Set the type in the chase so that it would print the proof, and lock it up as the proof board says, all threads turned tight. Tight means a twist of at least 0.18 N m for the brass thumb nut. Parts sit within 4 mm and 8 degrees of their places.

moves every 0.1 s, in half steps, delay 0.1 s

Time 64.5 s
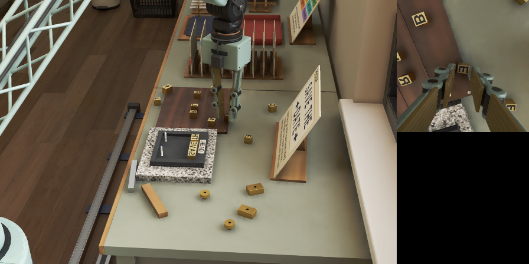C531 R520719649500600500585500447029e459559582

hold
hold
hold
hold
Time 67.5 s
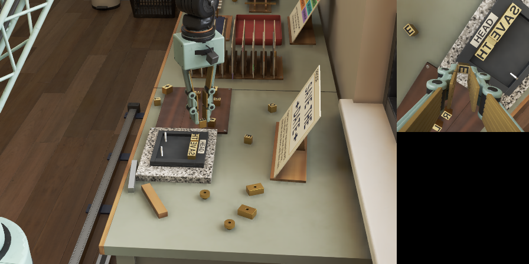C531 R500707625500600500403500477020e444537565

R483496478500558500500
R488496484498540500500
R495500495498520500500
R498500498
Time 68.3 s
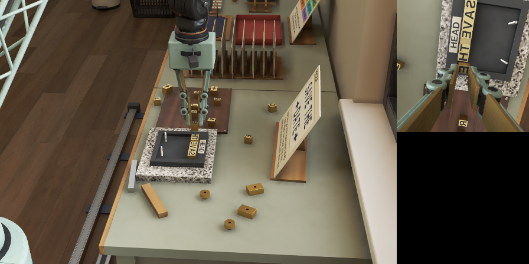C531 R497708622500600500400500509020e443535563

R500532502
R500524500
R502516500
R502512498
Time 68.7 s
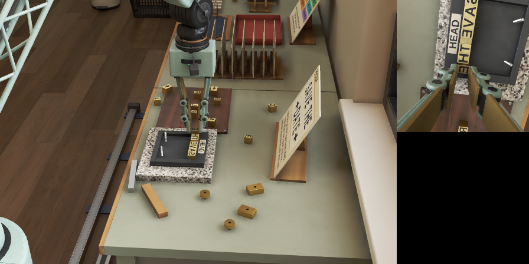C531 R497713622500600500400500509020e445538566

R504506497
R506504499
hold
hold
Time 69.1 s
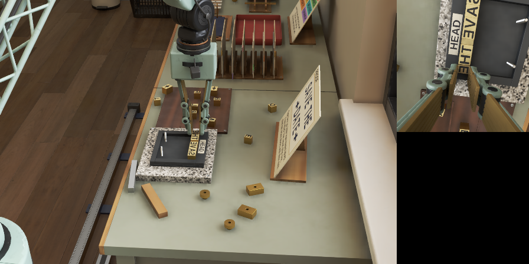C531 R498714622500600500400500509020e446539566

R500498500
hold
hold
hold
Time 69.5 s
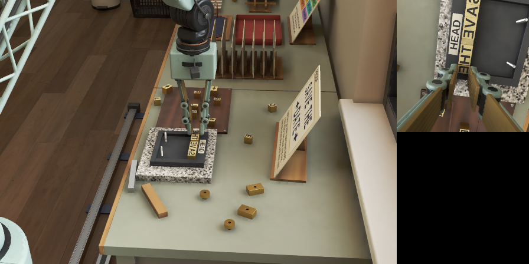C531 R498714622500600500400500509020e446539566

R502500500
R502500500500500500510
R502500500500500500509
hold
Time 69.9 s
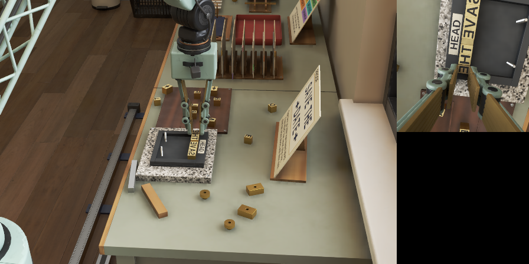C531 R498714622500600500400500509030e446539566

hold
hold
hold
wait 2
R500482498
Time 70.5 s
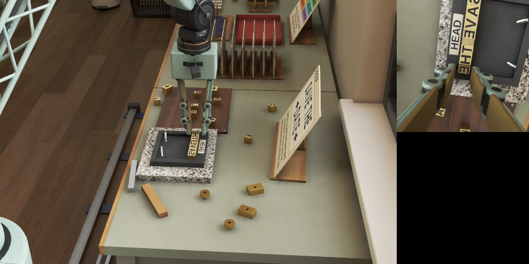C531 R498714622500600500400500509029e446539566

R501464494500496500517
R501466478500482500500
R502482457500466500540
R503494435500448500540
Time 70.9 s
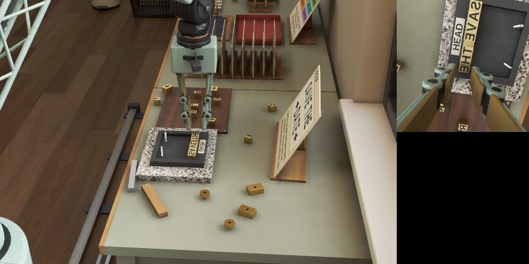C531 R498708617500600500400500496039e444534561

R503498421500436500540
R501500415498432500540
R497500416498430500540
R493502418498430500540
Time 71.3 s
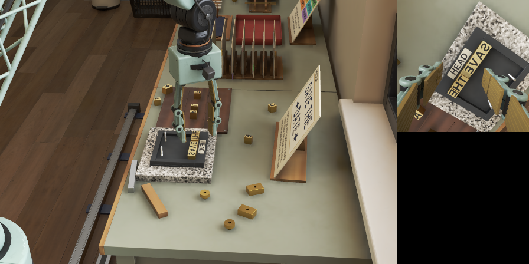C531 R498708601500600501411501454089e444529550

R487504419496430501533
R479506420496430501529
R473508423496430501500
R465510424496430501505
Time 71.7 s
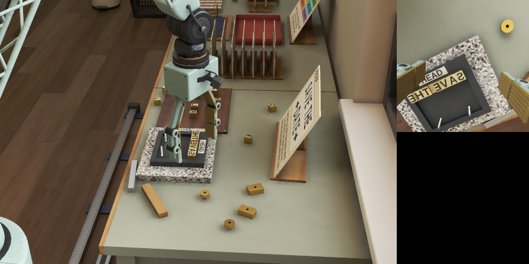C531 R495709584500600502448501415140e443525541

R457514425496428501500
R453514424496426501500
R450516428496428501500
R448516430496430501500
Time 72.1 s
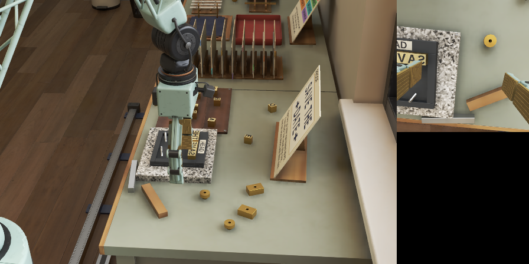C531 R485712565500600501507501400144e441522535

R456512441498440500500
R468508460498458500500
R483506480496478501500
R493502493
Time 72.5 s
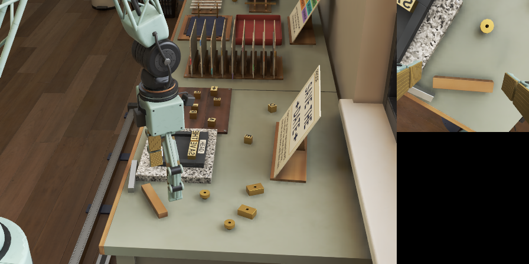C531 R477714556501600502539501408144e439520531

hold
hold
R500504500
R487518496
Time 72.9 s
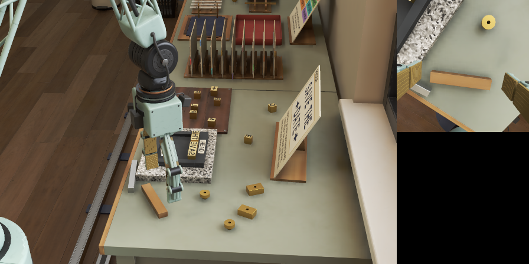C531 R477714556501600500540500408144e440520532

R474532489
R477540491
R485538494
R494524497
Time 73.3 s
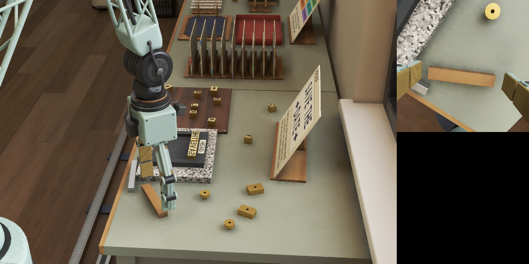C531 R473721554501600500540500408144e445524536

R498510498
hold
hold
R500498500500500502477
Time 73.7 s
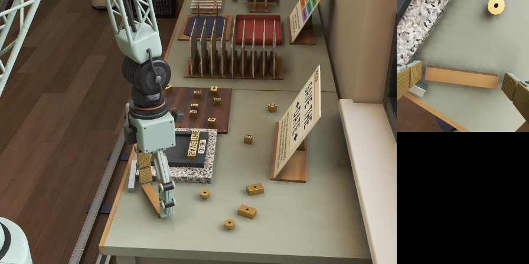C531 R473724554501600500540500408144e446525537

hold
R500500500500500500500
hold
hold
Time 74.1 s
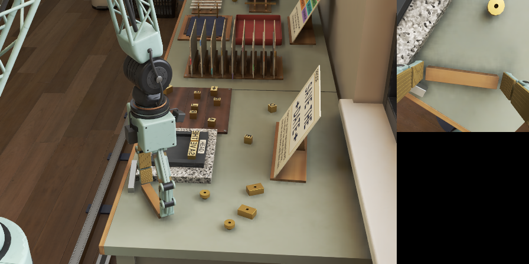C531 R473723554500600500540500408130e446525536

hold
hold
hold
R500480500
R500462502500496500500
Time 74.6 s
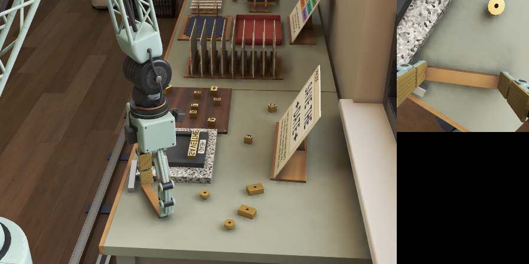C531 R473722554500600500540500408129e445524535

R498458514500480500500
R496470531500462500500
R492478545498444500500
R493484555500430500500
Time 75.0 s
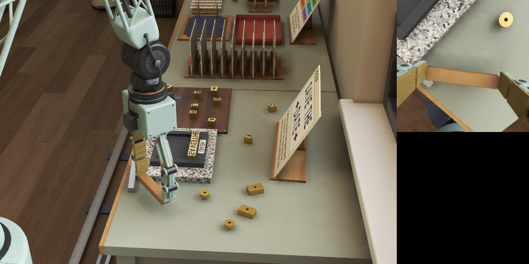C531 R472714561501600499568499427129e436520535

R492486562500424502500
R494486561502424502500
R494488561502424502500
R500490559504422501500
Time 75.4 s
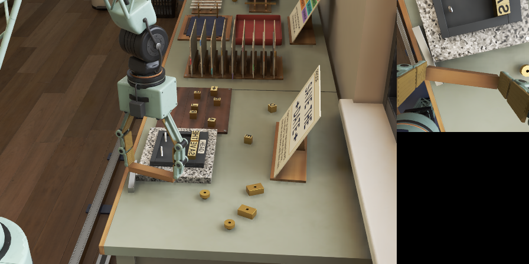C531 R470711573501600498596499470129e432520541

R506490558502422502500
R512492555502424502500
R517494554502424502500
R523496551502422500500
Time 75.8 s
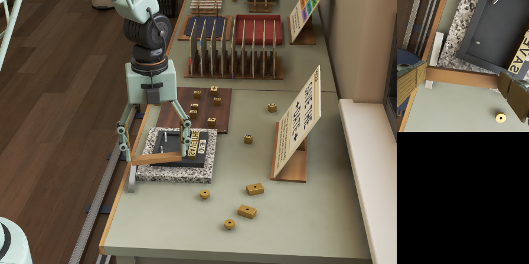C531 R473709586500600499593501537129e432522546

R529496551504422499500
R533498548504424499500
R539500547502424500500
R540500545502424500500
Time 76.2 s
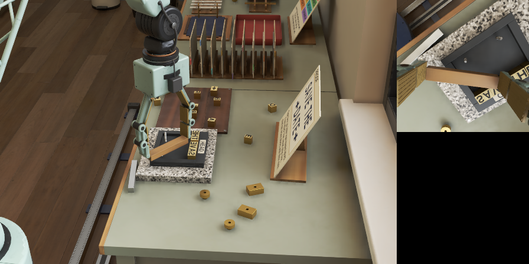C531 R479709596499600499563501578129e435525551

R540500545502424500500
R538500541504430497500
R529500532502446498500
R517500520502464498500
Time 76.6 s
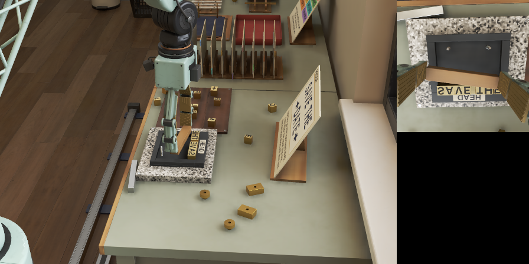C531 R487709604499600499517501599129e439529555

R510500511502482498500
R502500502
hold
hold
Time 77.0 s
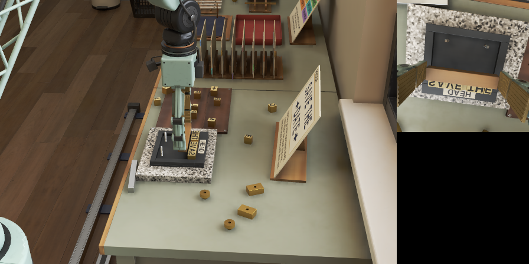C531 R488709606500600500509500600129e439529556

R500510500506500499500
R500520500512500498500
R500524498512500498500
R500518498
